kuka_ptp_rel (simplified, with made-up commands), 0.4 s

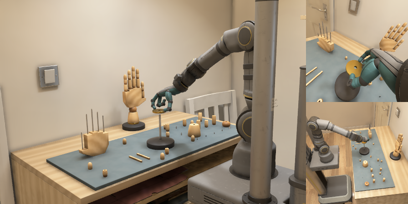R joints -28 -4 -40 123 50 39 -42, 458 33 152, -3 46 -89, 100 7 0, 28, tips 14 12 92, 13 68 92, 5 38 54. Torso joints 512. Base. Camera -518 925 474, 73 -65 -21, -67 -75 -3

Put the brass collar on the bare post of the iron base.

PTP_REL {A1 0.13, A2 2.63, A3 -1.66, A4 3.19, A5 10.32, A6 -1.06, A7 -11.38}
GRIP(13.0)
